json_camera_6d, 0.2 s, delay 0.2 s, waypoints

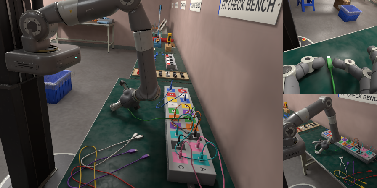R -135 52 1160, -63 24 74, 60 -45 66, 17, tips 0 -24 161, 30 98 175, 0 16 161, -30 97 175. Base. Camera 1280, 6 -92 -39
{"arm": {"position": [-0.135, 0.052, 1.160], "rotation": [-0.491, -0.860, -0.141, 0.604, -0.453, 0.656], "gripper": 0.017, "thumb": [0.000, -0.024, 0.161], "index": [0.030, 0.098, 0.175], "middle": [0.000, 0.016, 0.161], "ring": [-0.030, 0.097, 0.175]}, "base": [0.000, 0.000, 0.000]}

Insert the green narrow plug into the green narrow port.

{"arm": {"position": [-0.134, 0.053, 1.161], "rotation": [-0.476, -0.870, -0.127, 0.605, -0.429, 0.670], "gripper": 0.024, "thumb": [0.000, -0.025, 0.158], "index": [0.030, 0.115, 0.165], "middle": [0.000, 0.022, 0.160], "ring": [-0.030, 0.121, 0.160]}, "base": [0.000, 0.000, 0.001]}
